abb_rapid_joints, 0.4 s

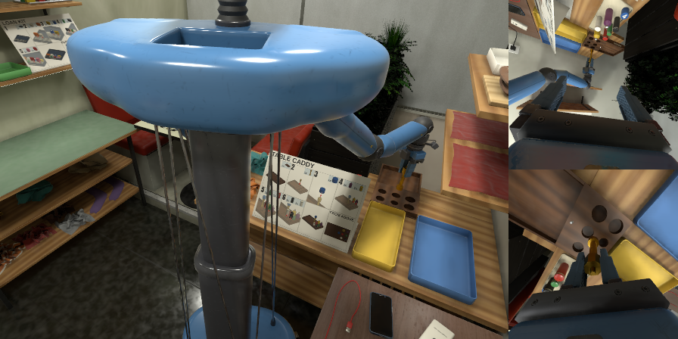R joints 48 45 53 0 -98 -163, 482 -663 179, 0 0 -100, -90 -43 0, 27. L joints -14 31 109 60 -106 -41, 512 -87 437, -3 -85 -53, 100 -4 0, 94. Torso joints 846. Base. Camera -697 -161 915, 82 12 -56, 16 -99 2
T_ROB_R: MoveAbsJ [48.0,44.8,52.7,0.0,-97.7,-163.5], vmax, fine, tool0;
T_ROB_R: g_MoveTo 27.1;
T_ROB_L: MoveAbsJ [-14.4,30.9,108.7,59.9,-106.5,-41.4], vmax, fine, tool0;
T_ROB_L: g_MoveTo 94.0;
Set_torso [845.5];
Set_base [0.0,0.0,0.0];

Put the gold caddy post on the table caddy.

T_ROB_R: MoveAbsJ [48.1,44.3,53.9,0.1,-98.3,-163.6], vmax, fine, tool0;
T_ROB_R: g_MoveTo 0.3;
T_ROB_L: MoveAbsJ [-14.4,30.7,109.3,60.0,-106.6,-41.1], vmax, fine, tool0;
Set_base [46.5,-17.3,0.0];
